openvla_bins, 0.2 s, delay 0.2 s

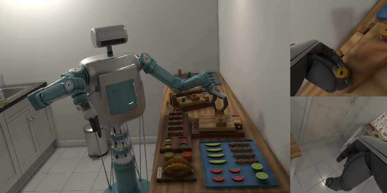R -198 148 1091, 26 89 37, 36 26 -90, 29, tips 15 17 124, 15 77 125, 6 43 74. L 461 78 1607, 10 94 32, -96 0 29, 23, tips 15 -24 124, 23 -63 125, 6 -61 125. Base. Camera 734, -11 -94 -31

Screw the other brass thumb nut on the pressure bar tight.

128 128 128 128 128 128 75 128 128 128 128 128 128 128 128 128 127 128 127 139 210 154 19 128 127 128 128 129 127 128 128 128 128 128 128
